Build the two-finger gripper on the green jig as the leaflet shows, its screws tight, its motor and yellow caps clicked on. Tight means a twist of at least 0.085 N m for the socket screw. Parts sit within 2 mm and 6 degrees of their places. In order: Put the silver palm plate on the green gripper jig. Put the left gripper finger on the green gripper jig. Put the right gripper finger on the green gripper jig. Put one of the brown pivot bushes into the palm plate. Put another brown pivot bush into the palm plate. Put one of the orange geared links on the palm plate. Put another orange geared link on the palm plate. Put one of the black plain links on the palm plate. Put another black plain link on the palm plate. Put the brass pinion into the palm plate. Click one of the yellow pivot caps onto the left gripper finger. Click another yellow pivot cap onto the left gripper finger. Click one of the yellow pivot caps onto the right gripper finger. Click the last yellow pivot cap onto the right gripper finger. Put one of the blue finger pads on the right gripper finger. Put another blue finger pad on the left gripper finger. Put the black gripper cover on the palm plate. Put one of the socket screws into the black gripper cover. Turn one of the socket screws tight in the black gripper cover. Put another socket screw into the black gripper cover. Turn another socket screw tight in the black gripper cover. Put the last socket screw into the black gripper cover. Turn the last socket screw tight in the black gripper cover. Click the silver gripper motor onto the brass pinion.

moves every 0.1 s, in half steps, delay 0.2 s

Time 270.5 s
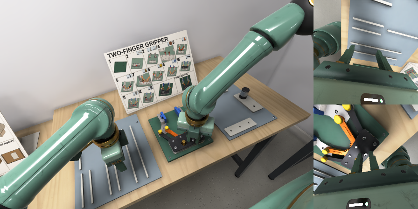C546 R521627324500600500596500472020e576525338 L458613303500600500461500592064e417568245

R502498499500392500500
R502500499502382499500
R500500500502382499500
R500500500502382499500
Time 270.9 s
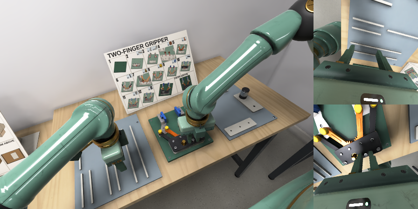C546 R521626324500600500596500529020e579530341 L458613303500600500461500592064e417568245

R502500499500380500500
R502500499500382500500
R500500500502382499500
R500500500502382499500
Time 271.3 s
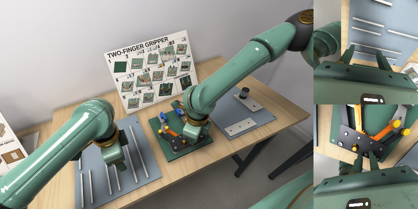C546 R521626324499600500538500592020e583540346 L458613303500600500461500592064e417568245

R500500500500380500500
R500500500500382500500
R502500499502382499500
R502500499502382499500
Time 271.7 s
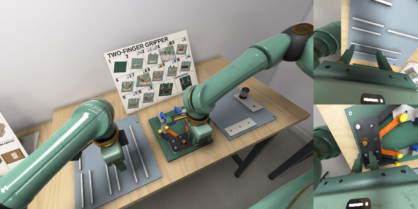C546 R521626324499600500453500588020e586548349 L458613303500600500461500592064e417568245

R499500498500380500500
R500500500500380500500
R500500500500382500500
R500500500500382500500
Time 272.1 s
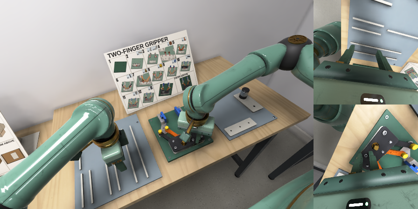C546 R521626324500600499402500520020e588557350 L458613303500600500461500592064e417568245

R499500498500382500500
R502500499501382502500
R502500499501382502500
R500500500500382500500
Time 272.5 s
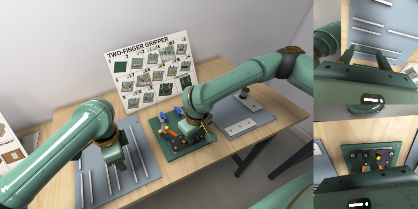C546 R520626324500600499422500437020e588564350 L458613303500600500461500592064e417568245

R499500498500382500500
R499500498500380500500
R502500499502382499500
R502500499502382499500
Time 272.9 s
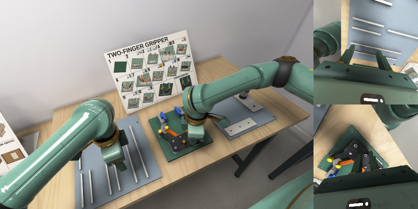C546 R520626324500600499499499400020e589572349 L458613303500600500461500592064e417568245

R501500497500406500500
R499500498500454500500
hold
R500500500500500500500
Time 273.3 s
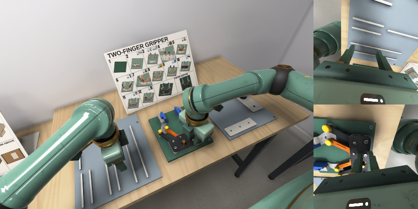C546 R520626324500600500567500426020e589578348 L458613303500600500461500592064e417568245

hold
hold
R502498499500500500480
hold
hold
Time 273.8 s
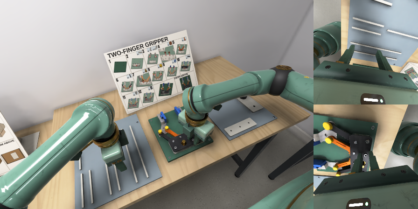C546 R520626324500600500568500427020e589579348 L458613303500600500461500592064e417568245

hold
R499500498500508500500
R499500498500550500500e501492502
R499500498500594500500
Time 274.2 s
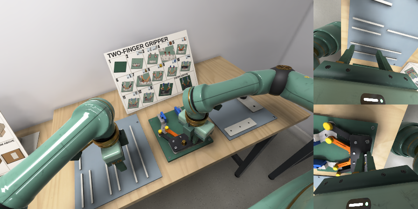C546 R520626324500600500568500426008e589579348 L458613303500600500461500592064e417568245

R499500498500614500500
R501500497500620500500
R501500497500620500500
R501500497500618500500
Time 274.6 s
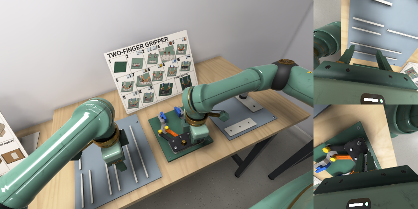C546 R520626324501600500507500400008e589574349 L458613303500600500461500592064e417568245

R501498497500618500500
R501498497500618500500e499472503
R501498497500620500500
R501498497500618500500
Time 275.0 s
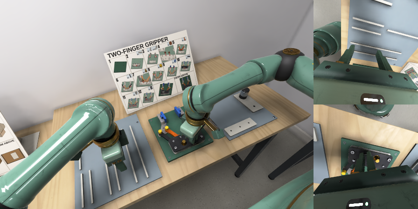C546 R521626324500600499427500431008e589566350 L458613303500600500461500592064e417568245

R501498497500618500500
R501498497500618500500
R501498497500620500500
R501498497500618500500
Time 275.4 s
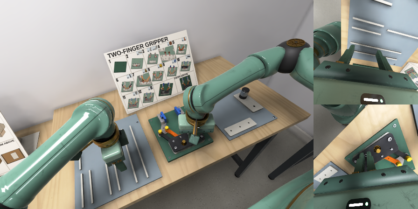C546 R521627324500600500401500513008e588559350 L458613303500600500461500592064e417568245

R501498497498618501500
R500498496498618501500
R500498496500618500500
R500498496500618500500
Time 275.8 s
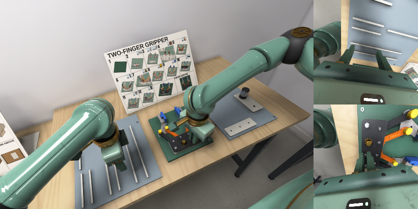C546 R521627324499600500447500585008e587551349 L458613303500600500461500592064e417568245

R500498496498620501500
R500498496498620501500
R500498496498618501500
R500498496498618501500
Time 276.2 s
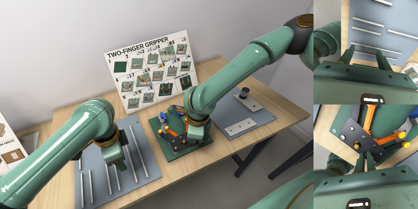C546 R521627324499600501532500595008e584542347 L458613303500600500461500592064e417568245

R498498496498620501500
R498496496497620499500
R498496496497618499500
R498496496500612500514
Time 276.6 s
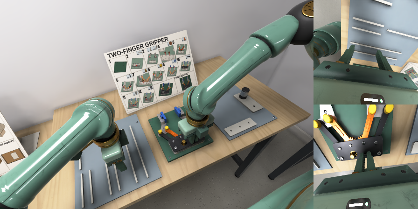C546 R521627324500600501593500536008e580534343 L458613303500600500461500592064e417568245

R499496498501568502512
R500498500500516500500
R503498501500456500500
R502498499500406500500
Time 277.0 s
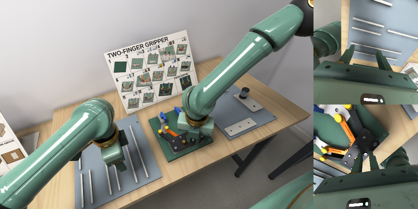C546 R521627324500600500596500473020e576526338 L458613303500600500461500592064e417568245

R501498497500384500500
R502500499502382499500
R500500500503380501500
R500500500500380500500
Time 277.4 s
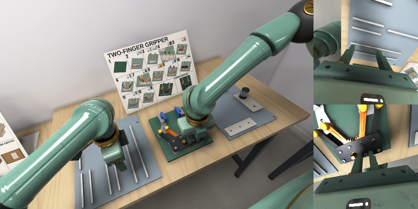C546 R521626324500600500592500539020e580532342 L458613303500600500461500592064e417568245

R502500499500380500500
R502500499500380500500
R500500500502382499500
R501500502502382499500
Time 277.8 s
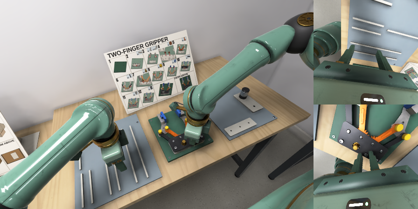C546 R521626324499600500528500596020e584541347 L458613303500600500461500592064e417568245

R500500500500382500500
R502500499500380500500
R502502499502382499500
R499502498502380499500
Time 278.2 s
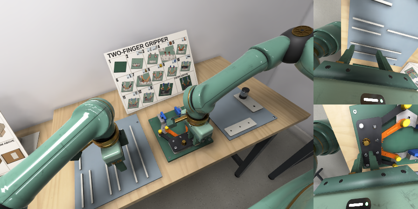C546 R521626324499600499444500583020e586550349 L458613303500600500461500592064e417568245

R499500498500380500500
R500500500500382500500
R500500500500382500500
R500500500500382500500
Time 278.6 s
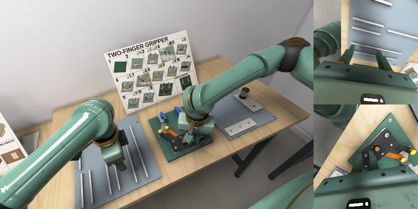C546 R521626324500600499400500508020e588558350 L458613303500600500461500592064e417568245

R502500499500382500500
R502500499501380502500
R500500500501380502500
R500500500500382500500
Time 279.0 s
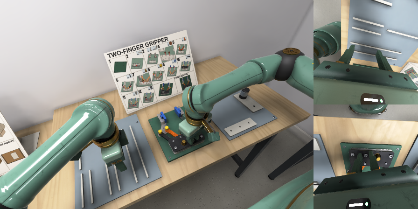C546 R521626324500600499430500429020e588566350 L458613303500600500461500592064e417568245

R499500498500382500500
R501500497500382500500
R502500499500382500500
R502500499500390500500
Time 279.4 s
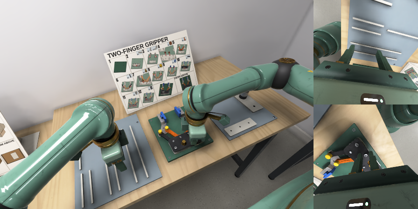C546 R520626324500600499510499401020e589573349 L458613303500600500461500592064e417568245

R500500500502430499500
R500500500502474499500
hold
hold
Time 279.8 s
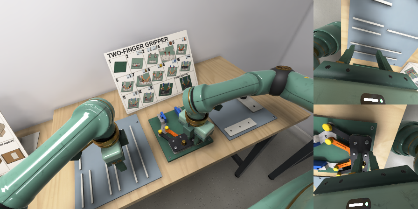C546 R520626324501600500568500426020e589579348 L458613303500600500461500592064e417568245

R500500500500500500480
hold
hold
R501498497
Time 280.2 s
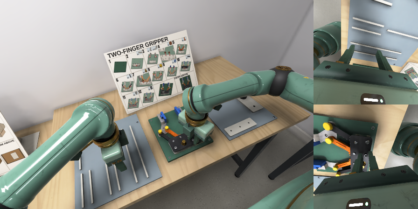C546 R520627324501600500568500427009e589579348 L458613303500600500461500592064e417568245

R501498497500508500500
R501498497500550500500
R501498497501594502500e502478506
R499498498501616502500
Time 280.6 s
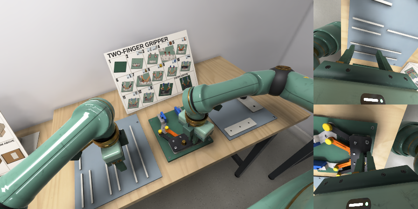C546 R521627324501600500563500423008e589579348 L458613303500600500461500592064e417568245

R499498498500618500500
R499498498500618500500
R500498500500618500500
R500498500500620500500
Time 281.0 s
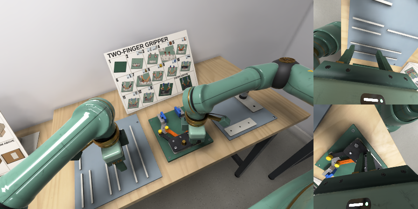C546 R521627324501600500485500401008e589573349 L458613303500600500461500592064e417568245

R502498499501618502500
R502498499501620502500
R502498499500620500500
R501498497500618500500e496470500
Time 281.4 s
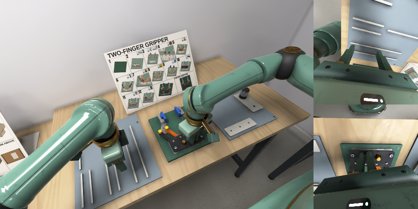C546 R521627324500600500414499449008e589565350 L458613303500600500461500592064e417568245

R501498497500620500500
R501498497498620501500
R501498497498620501500
R501498497500618500500
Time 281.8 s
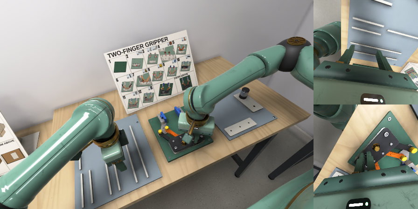C546 R521627324499600500406499534008e588558350 L458613303500600500461500592064e417568245

R501496497500620500500
R501496497498618501500
R501496497498618501500
R501496497497618499500
